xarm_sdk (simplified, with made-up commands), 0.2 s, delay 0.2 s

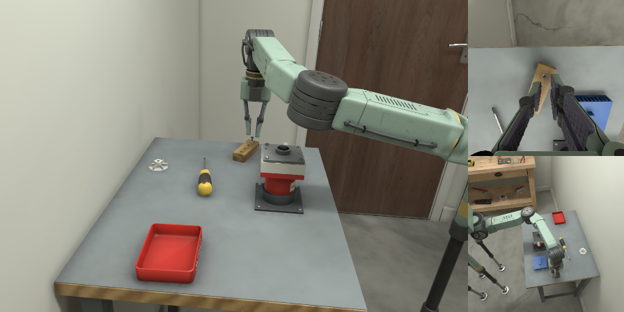R 636 -406 72, 1 1 -100, -98 19 0, 15. Base. Camera 804 616 473, -10 -90 -43, -99 9 4
arm.set_servo_cartesian([636.1, -406.3, 72.3, -179.8, 0.4, -101.0])
arm.set_gripper_position(105)
base.move(0.0, 0.0, 0.0)

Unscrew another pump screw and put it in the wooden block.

arm.set_servo_cartesian([624.0, -334.0, 124.8, -180.0, 0.0, -138.1])
base.move(-0.1, 0.1, 0.0)
